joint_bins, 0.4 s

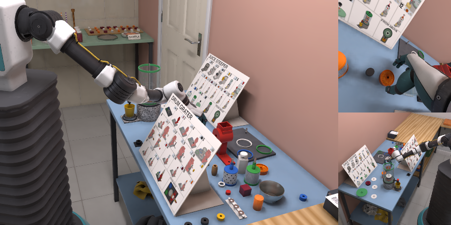R joints -7 51 65 19 -48 70, 309 -706 54, 0 1 -100, 34 -94 -1, 68, tips 15 5 125, 24 88 125, 6 88 125, -10 40 66, -21 39 60. Torso joints 424. Base. Camera -1086 -775 822, 89 12 -45, 15 -99 4

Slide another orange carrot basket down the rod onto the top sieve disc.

132 122 121 119 133 128 180 128 128 128 128 128 128 128 128 128 128 128 128 128 128 128 128 128 128 128
